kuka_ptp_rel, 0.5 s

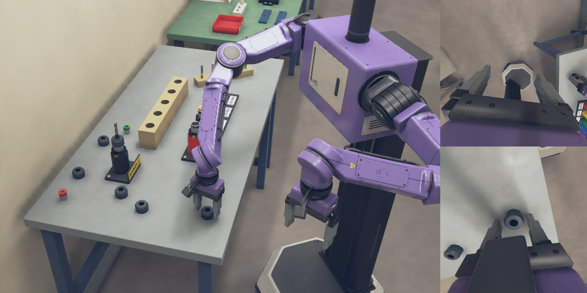R joints 83 -2 60 62 -61 -71 -139, 513 38 29, 0 0 -100, -67 74 0, 57. L joints 148 97 40 120 -47 -125 -80, 390 422 271, 0 0 -100, 50 -87 0, 94. Torso joints 830. Base. Camera 869 1127 1125, -27 -75 -60, -94 33 1

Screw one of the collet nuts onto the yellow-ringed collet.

R: PTP_REL {A1 -0.48, A2 -0.30, A3 -0.28, A4 -0.74, A5 -0.03, A6 0.36, A7 -0.47}
L: PTP_REL {A1 0.00, A2 -0.07, A3 -0.06, A4 -0.09, A5 -0.04, A6 0.11, A7 -0.11}
